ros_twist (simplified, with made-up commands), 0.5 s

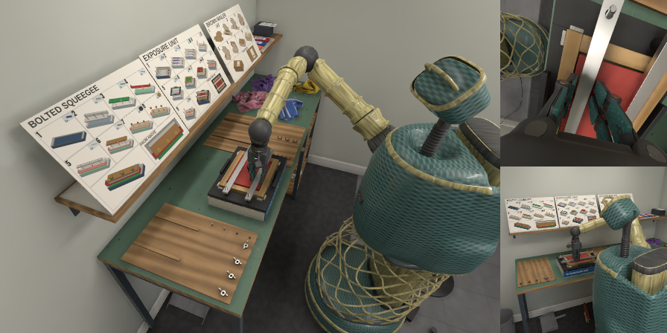R 618 -79 131, -1 0 -100, 96 -27 -1, 32. Camera 602 747 937, 5 -74 -68, -100 -8 2

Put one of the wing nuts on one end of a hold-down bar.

twist: {linear: {x: 0.011, y: 0.101, z: 0.123}, angular: {x: 0.00, y: -0.02, z: 0.00}}
gripper: {position: 0.028}
